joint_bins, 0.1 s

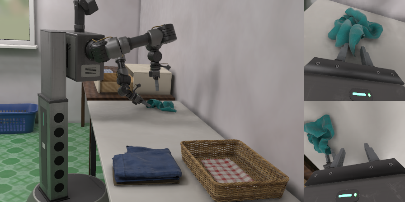R joints 111 27 -115 115 -71 3 30, 504 -210 196, 13 -5 -99, -56 -83 -3, 59. L joints 86 -5 -148 96 -4 -66 -34, 575 -22 27, 80 -33 -50, -38 -92 0, 37. Torso joints 718. Base. Camera -822 -2004 666, 57 79 -24, 82 -57 6

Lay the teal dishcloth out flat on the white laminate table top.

128 128 128 128 128 128 128 136 128 128 128 128 128 128 128 78 128 128 128 128
